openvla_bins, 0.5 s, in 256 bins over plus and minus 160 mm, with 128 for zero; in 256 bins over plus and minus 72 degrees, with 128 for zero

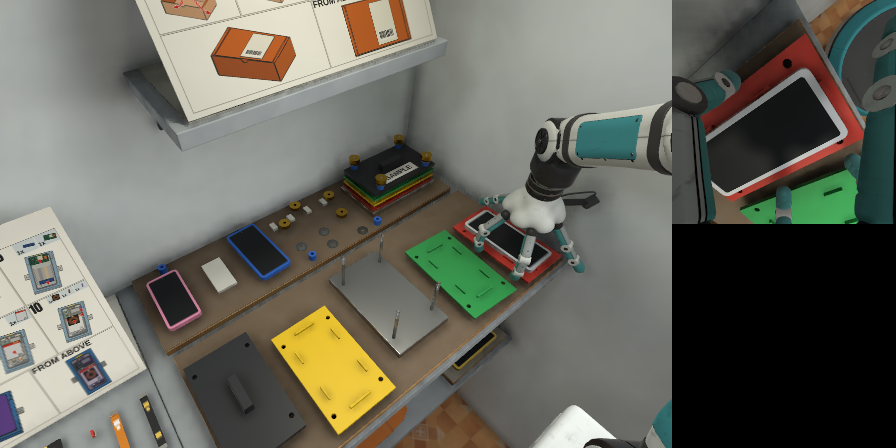R 361 42 802, 2 67 74, -80 46 -39, 128, tips 0 -72 147, 110 -36 132, 43 59 146, -42 58 147, -112 -37 130. Base. Camera 648, -1 -71 -70

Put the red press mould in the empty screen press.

129 120 123 127 128 128 207 128 128 128 128 128 128 128 128 128 128 128 128 128 128 128 128 128 128
